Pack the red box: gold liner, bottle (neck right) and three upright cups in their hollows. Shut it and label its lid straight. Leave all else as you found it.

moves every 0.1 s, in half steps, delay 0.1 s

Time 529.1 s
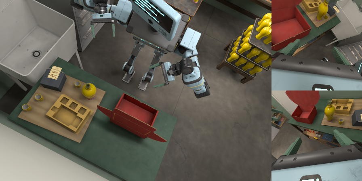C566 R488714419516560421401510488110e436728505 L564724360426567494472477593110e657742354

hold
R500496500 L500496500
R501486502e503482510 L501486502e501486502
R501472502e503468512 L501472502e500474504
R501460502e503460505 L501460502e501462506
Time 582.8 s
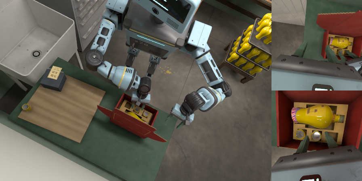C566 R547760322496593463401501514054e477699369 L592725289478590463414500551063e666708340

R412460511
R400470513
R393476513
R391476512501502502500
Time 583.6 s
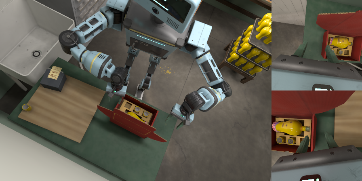C566 R506746327494593463402501518054e444690388 L592725289478590463414500551063e666708340

R387504501500534500500
R385506500500538500500
R385506500501538502500
R385506500501538502500
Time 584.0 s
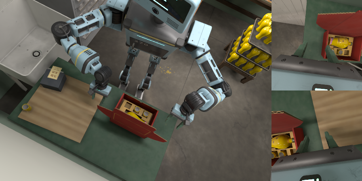C566 R482746327486593466409501541054e435690400 L592725289478590463414500551063e666708340

R386506499500536500500e475498541
R386506499498532501500e480496536
R388506498497526504500
R387508496497518504500
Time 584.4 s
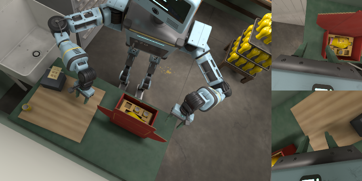C566 R457748327477593471423501563054e429691409 L592725289478590463414500551063e666708340

R386510493497510504500
R387508490495504504500
R389510491494502505500
R387510492495500507500e492500520
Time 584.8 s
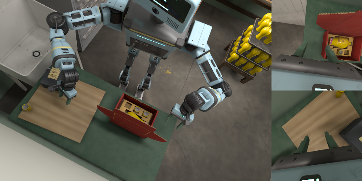C566 R433750326472591471429501570054e426692415 L592725289478590463414500551063e666708340

R387510490495500507500
R387508490495500507500
R388510489494500505500
R388510489494500505500
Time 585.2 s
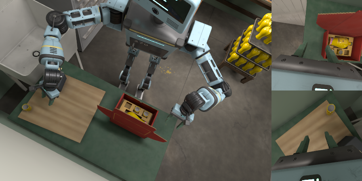C566 R408752324468589468429500570054e425693418 L592725289478590463414500551063e666708340

R393512489495500507500
R406520489
R423530488495500504500
R447540487
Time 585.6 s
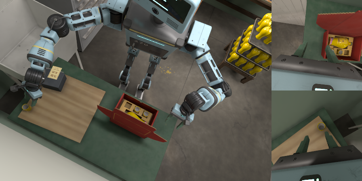C566 R385755322465587465429500570054e427696415 L592725289478590463414500551063e666708340

R471544490
R487536491
R495524494
R499514498
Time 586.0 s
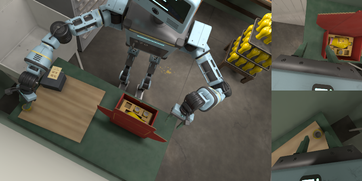C566 R377763320464586463429500570054e430701408 L592725289479590463414500551063e666708340

hold
hold
hold
R498506496
R497512495
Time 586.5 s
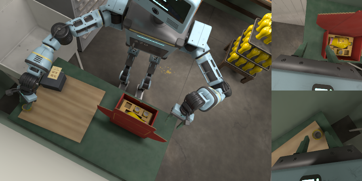C566 R377765320464586463429500570054e431702408 L592725289478590463414500551063e666708340

R494520492
R491526491
R493530490
R495526494
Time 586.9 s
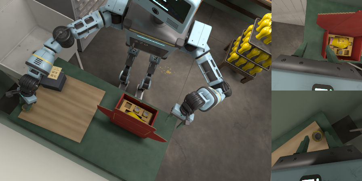C566 R376769318464586463429500570054e434705403 L592725289478590463414500551063e666708340

R496520497
R499512498
R499506498
hold
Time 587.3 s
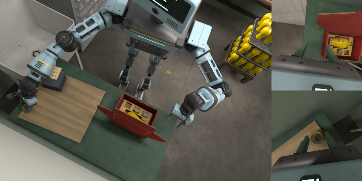C566 R375773317464586463429500570054e437708399 L592725289478590463414500551063e666708340

hold
hold
R501500502500500500480
hold
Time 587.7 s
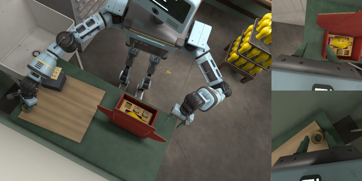C566 R375773317464586463429500570054e438708399 L592725289478590463414500551063e666708340

hold
hold
R499496498
R499488498500500500494
R508476498
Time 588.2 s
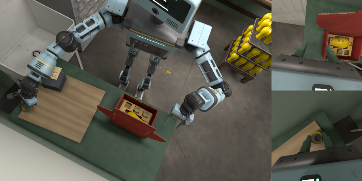C566 R375773318464586463429500570039e437708399 L592725289478590463414500551063e666708340

R520466499500498500500
R541462502500496500500
R563464507500496500500e462462556
R580466510500496500500
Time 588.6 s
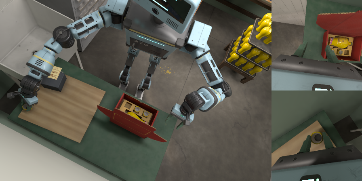C566 R379767317464586463428500569039e432703405 L592725289478590463414500551063e666708340

R595472512500496500500
R605474512500496500500
R608474513501494497500
R609472514501494497500
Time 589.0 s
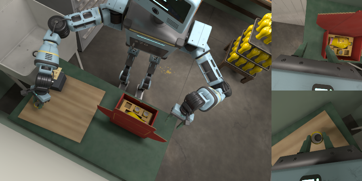C566 R399760320464585461426499567039e426697416 L592725289478590463414500551063e666708340

R609474514
R610474512500496500500e498486501
R610474512500494500500e501484493
R610474512502492499500
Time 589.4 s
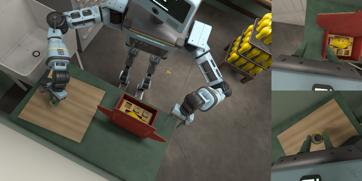C566 R422755323466585460424500565039e425694419 L592725289479590463414500551063e666708340

R610474512502492499500
R610476507500490500500
R609480505500488500500
R611480505502486499500e519490460
